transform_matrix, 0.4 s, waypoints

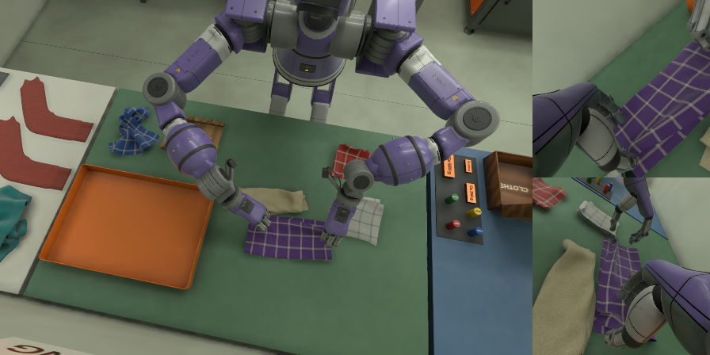R 544 -83 60, 0 0 -100, 28 96 0, 48, tips 15 16 125, 21 78 126, 4 78 125, -13 78 122. L 542 146 60, 2 -1 -100, -99 14 -2, 48, tips 15 -15 124, 21 -78 125, 4 -78 125, -12 -79 122. Base. Camera 780 -17 971, -37 -5 -93, -19 98 2
right matrix: -0.961 0.275 -0.003 0.544 0.275 0.961 -0.002 -0.083 0.002 -0.003 -1.000 0.060; gripper: 0.048; thumb: 0.015 0.016 0.125; index: 0.021 0.078 0.126; middle: 0.004 0.078 0.125; ring: -0.013 0.078 0.122
left matrix: -0.141 -0.990 0.019 0.542 -0.990 0.141 -0.006 0.146 0.003 -0.019 -1.000 0.060; gripper: 0.048; thumb: 0.015 -0.015 0.124; index: 0.021 -0.078 0.125; middle: 0.004 -0.078 0.125; ring: -0.012 -0.079 0.122
base: 0.000 0.000 0.000

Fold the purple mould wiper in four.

right matrix: -0.991 0.135 -0.002 0.577 0.135 0.991 0.000 -0.069 0.002 0.000 -1.000 0.086; index: 0.021 0.079 0.125; middle: 0.004 0.079 0.125
left matrix: -0.586 -0.811 -0.003 0.539 -0.811 0.586 -0.001 0.136 0.002 0.002 -1.000 0.090
